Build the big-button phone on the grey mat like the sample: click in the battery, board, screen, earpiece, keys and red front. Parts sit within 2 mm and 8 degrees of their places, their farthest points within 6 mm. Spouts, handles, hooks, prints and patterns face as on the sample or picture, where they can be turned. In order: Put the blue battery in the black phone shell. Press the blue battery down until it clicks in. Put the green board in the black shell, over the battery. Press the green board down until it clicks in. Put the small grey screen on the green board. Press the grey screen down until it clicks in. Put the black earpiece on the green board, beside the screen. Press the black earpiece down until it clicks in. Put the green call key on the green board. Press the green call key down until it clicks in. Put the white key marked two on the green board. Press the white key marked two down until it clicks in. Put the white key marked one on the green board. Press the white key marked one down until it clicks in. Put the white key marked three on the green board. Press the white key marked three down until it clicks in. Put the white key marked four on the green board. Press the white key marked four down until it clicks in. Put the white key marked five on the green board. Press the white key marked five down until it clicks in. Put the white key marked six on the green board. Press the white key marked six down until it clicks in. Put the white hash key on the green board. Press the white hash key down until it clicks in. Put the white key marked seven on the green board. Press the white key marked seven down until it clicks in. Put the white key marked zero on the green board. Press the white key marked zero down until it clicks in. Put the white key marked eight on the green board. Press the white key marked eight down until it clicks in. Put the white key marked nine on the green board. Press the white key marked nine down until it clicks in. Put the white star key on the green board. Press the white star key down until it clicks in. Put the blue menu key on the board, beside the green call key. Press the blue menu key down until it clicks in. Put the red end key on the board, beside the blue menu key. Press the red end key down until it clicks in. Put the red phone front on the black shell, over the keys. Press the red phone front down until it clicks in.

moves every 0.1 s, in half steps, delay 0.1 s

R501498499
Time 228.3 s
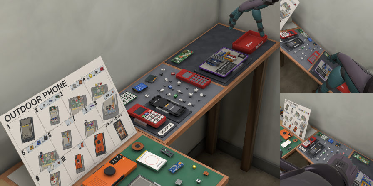C535 R592701628500600500415500552096t515488623i521606624m504606625r487607622l472604602e663597562

B504502498
B514507493
B528513486
B541519481
B549522477
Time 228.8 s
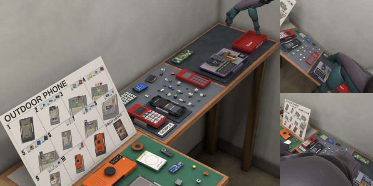C535 R587701631500600500416500555096t515488623i521606624m504606625r487607622l472604602e657597563

R494502500 B552524475
B550523475
B545520478
B535516483
B522511489
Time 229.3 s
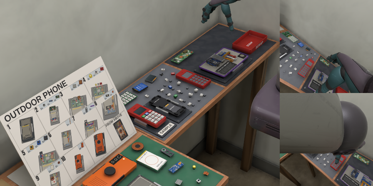C535 R565702643500600500422500562096t515488623i521606624m504606625r487607622l472604602e628597569

B509504496
hold
hold
hold
hold
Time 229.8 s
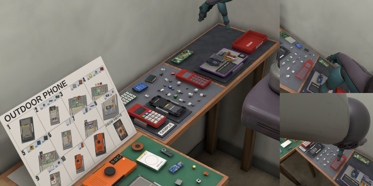C535 R565701643500600500422500563096t515488623i521606624m504606625r487607622l472604602e626597569

hold
hold
hold
hold
Ri499500500m500493500r500499500
Ri497500500m500467494r500480501l501492504
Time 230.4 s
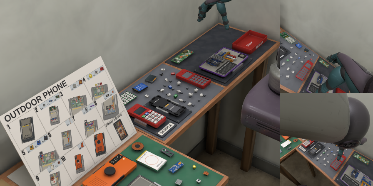C535 R564701644500600500422500563096t515488623i521606624m504606625r487607622l472604602e625597569

Ri495500500m501444473r501448487l503463506
Ri495500500m502449457r502437457l507439486
Rm501472460r502458447l506446460
Rm501492478r502486460l505473456
Rm501498493r501499487l501496473
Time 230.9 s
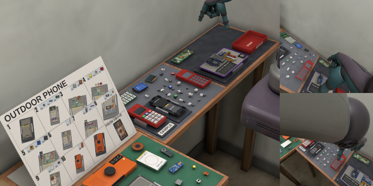C535 R564701644500600500422500563072t515488623i515605624m506544582r489540576l479539579e625597569

Rm500499495r500500498l500500491
Rm500500496r500500498
R497500498t500508502i500486502r500500496l500500496
R488500496t500512501i500483498r500500497
R472508494t500513501i500485496
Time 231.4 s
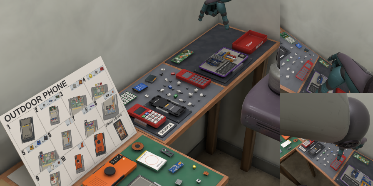C535 R564701643500600500422500563064t515492624i515597625m506544575r490540567l479538561e625597569

R446532491500502500500t500510498i500487485
R424558487500504500500t500509493i501488485
R408578485500504500500t500512486i501490489
R404584484500504500500t501511484i501497495
R402584483502504501500t500510490i500500499
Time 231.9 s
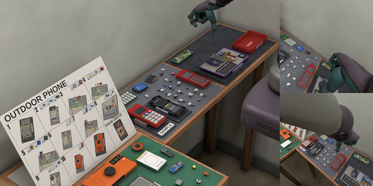C535 R552710642500600499423501564036t516509618i516576609m506544575r490540566l479539560e618599577

R403584481503506500500t500510497i502491497m500500498r500500499l500501499
R403584481t500503498i500499500m500500499r500501500l500501500
R403584481503504500500t501505498i501494499m500500499r500500499l500500499
R405584482502504501500t500495499i499504502r500500501l501500500
R406584481502504501500t500497500i499503501m500500501
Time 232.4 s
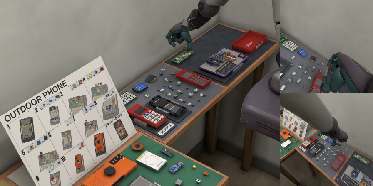C535 R530729639500600500426500567022t516521607i517572607m506544573r490540566l478539559e593606588

R405584482502504501500t500498500l500500501
R403584481500506500500
R405584482
R409580483502504501500
R424570487502504501500
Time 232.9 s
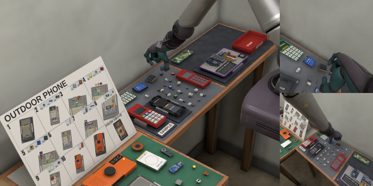C535 R507750635500600499428501570025t517519607i516575608m506544574r490540566l478539560e562624589

R441558488
R463546492
R481540495
R493534500
R497526500
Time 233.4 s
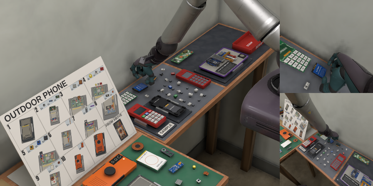C535 R496762633500600500430500571025t517519607i516575608m506544574r490540566l478539560e552634588

R501516498
hold
R503500500
hold
hold
hold
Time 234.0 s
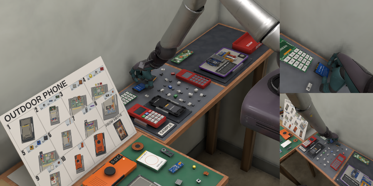C535 R496765633500600500429500571025t517519607i516575608m506544574r490540566l478539560e551636589

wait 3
R504498501
R506496499
hold
R503498500
hold
hold
R501502498
R501506496501500498500
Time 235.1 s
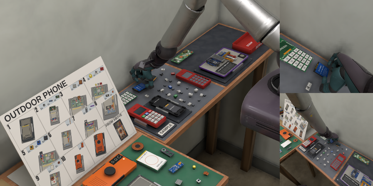C535 R496765633500600500429500571025t517519607i516575608m506544574r490540566l478539560e552635589

R499508494
R501508496
R501506498
hold
hold
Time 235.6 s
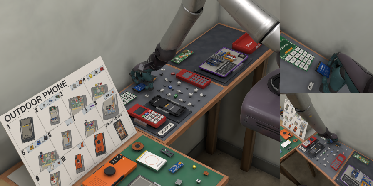C535 R496766632501600500429500571025t517519607i516575608m506544574r490540566l478539560e550637588

hold
Rt500504500i500495500
hold
Ri500495500
Rt500501500i500497500
Rt500499499i501498499m500500499r500500499l501500499
Rt500501498i501496498m500500497r500500497l501500498
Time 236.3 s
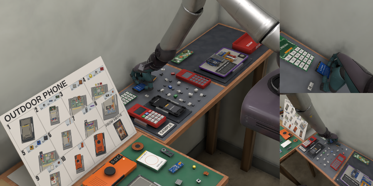C535 R496766632501600500429500571020t517522607i517570608m506544574r490540566l478539560e550637588

R501496498t500502499l501500497
R501482498t500505499i500495499m500500497r500500497
R505468494500504500500m500500497r500500497l500500498
R520462477500522500500t501506498i501493498m500500497r500500497l500500498
R536466457500542500500t500507498i501492497m500500497r500500497l500500498
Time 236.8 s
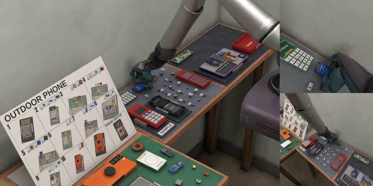C535 R496764632500600500430500571020t517522607i517570608m506544570r490540563l479539557e550635587

R541474446500554500500m500500497r500500497l501501498e437484346
R543484444500558500500e430508325
R543492447500558500500m500500497r500501497l500501498
R541496450500554500500
R537492452502552501500m500500497l500500498e444616261
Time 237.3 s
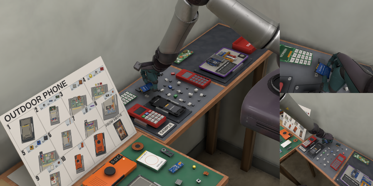C535 R505760620501600499464501593020t517522607i517570608m506544565r490540558l479541553e535636547

R534490453503552502500e469638272
R543490444503558500500m500501498r499501499l500501499
R550490435503568500500
R556490430503576500500
R558492428503580500500r500502499
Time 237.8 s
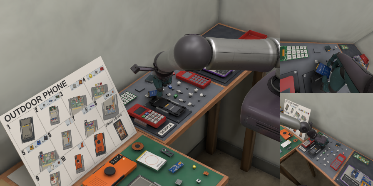C535 R513759609500600499501501600021t517522607i517570608m506545563r490541557l478541551e533660509

R558494431500576500500
R554496436498570499500e530552448
R545504449498556499500e521536466
R534512463498542499500
R521522479498524499500
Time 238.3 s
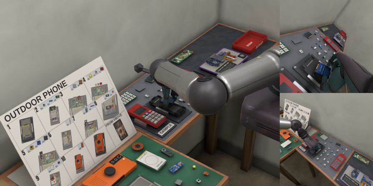C535 R524758595500600501553500585021t517522607i517570608m506545562r490543556l478542551e541676491

R512524491
R504518498
hold
R502502501
hold
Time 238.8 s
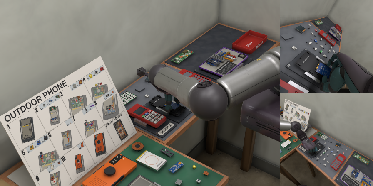C535 R526762592500600500562500579021t516522607i517570608m506545562r490543556l478542551e541679491

hold
hold
hold
R504500498506502505500
R508502496511502509500
R508504496511502509500
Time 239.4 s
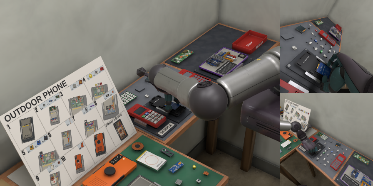C535 R526762592499600502562499578021t516522607i517570608m506545562r490543556l478542551e542680489

R507506498
hold
hold
hold
Rt500505498i501494498
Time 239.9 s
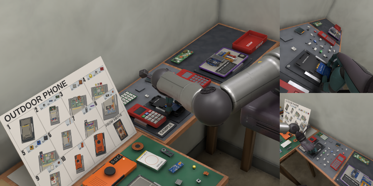C535 R527763592496600506562498578021t517522607i517570608m506545562r490543556l478542551e543681487

Rt500502499i500498499
Rt500499500i500501500
Rt499496500i499503500
Ri500504500
hold
Rt500500499i500503500m500499505r500498504l500499502
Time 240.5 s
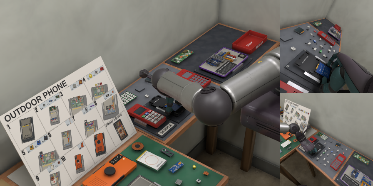C535 R527763592496600506563498578026t516518607i517573608m506545562r490543556l478542551e543681488

Rm500499506r500499504l501498505
R500498500m500501507r500498507l500499504
R500492500m500500506r500500504
R502486504m500500505r500500503l500500502
R508486529503500490500m500499504r500500502
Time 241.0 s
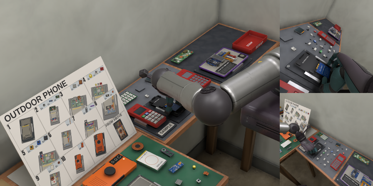C535 R527762592496600506563498578026t516519606i517575608m506544571r490541563l478540556e543681488

R512490550504500478500r500500502
R510498546506500479500r500500502l500500502
R506504525r500500502
R504510508r500499501
R504514501r500499501
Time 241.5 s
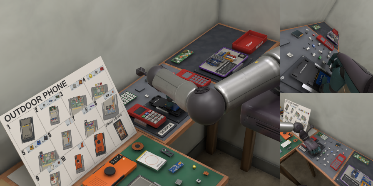C535 R528762599507599508562489578026t516519606i517575608m506544574r490541566l478540559e540685492

R503518500t501500500l501499501e500518503
R503524500e500520503
R504524501i500499500e502522501
Rt502499501
hold
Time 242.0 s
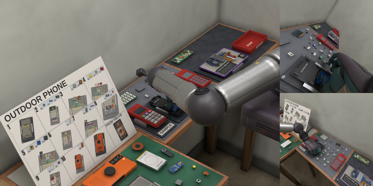C535 R528762599505600508562491578024t516520605i517575608m506544574r490540566l479539560e540685493

hold
R506504502t502498502
R500486503502496497500
R477474510501474498500
R447464517500448500500
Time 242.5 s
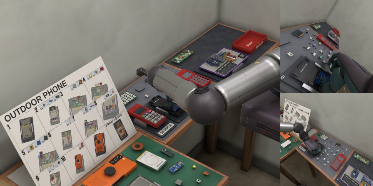C535 R528761599506600507561491579025t517519607i517574608m506544574r490540566l479539560e539685493

R419470523497422500500t499500500e495448506
R404482527494408501500t499501499e484422528
R394494530493400502500e470388565
R393496531493398502500
R404496530496406502500
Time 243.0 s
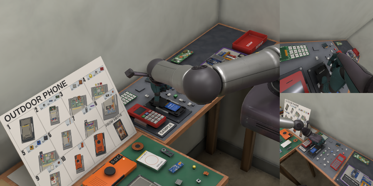C535 R508758604501600505503495600025t517519606i517574608m506544574r490540566l479539560e537671497

R415494528497418500500
R421492525497426500500
R419490523496426502500
R417488522496426502500
R426488521498436503500
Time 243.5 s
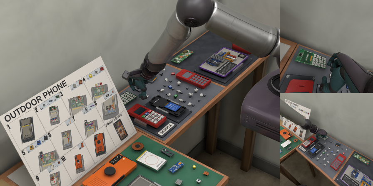C535 R490758609502600501445500584025t517519606i517574608m506544574r490540566l479539560e535637539

R445496516498452503500
R468510508498472503500
R488518503
R497516500
hold
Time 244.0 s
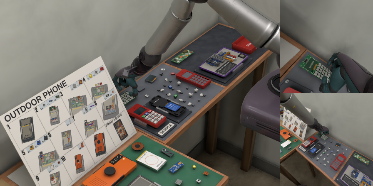C535 R481760612500600500424500565025t517519606i517574608m506544574r490540566l479539560e541633568

hold
hold
hold
Rt500499501i500502502m500500501
Rt500494510i500509511m499501514
Rt501484516i502520516m499517537
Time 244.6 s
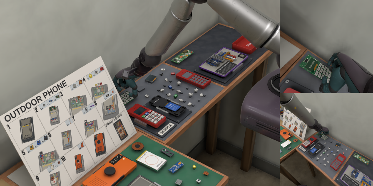C535 R480760612500600500424500565025t517519606i517575608m506544574r490540566l479539560e541634569

Rt500475515i506526513m499541547
Rt499476508i506517506m501553535
Ri505510500m501542514
Rt498493499m501527502
hold
